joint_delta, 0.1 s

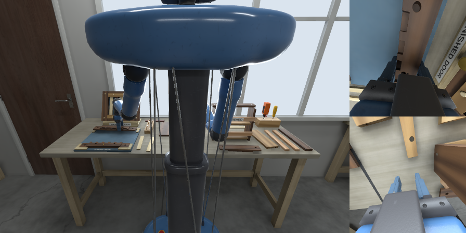R joints -10 4 108 0 -113 11, 446 -147 80, 0 0 -100, 0 -100 0, 40. L joints 31 33 61 -2 -93 58, 548 507 48, -1 3 -100, 100 0 -1, 56. Torso joints 750. Base. Camera -651 44 648, 92 0 -38, 0 -100 0

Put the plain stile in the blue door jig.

L499498491499515501490 B500500500
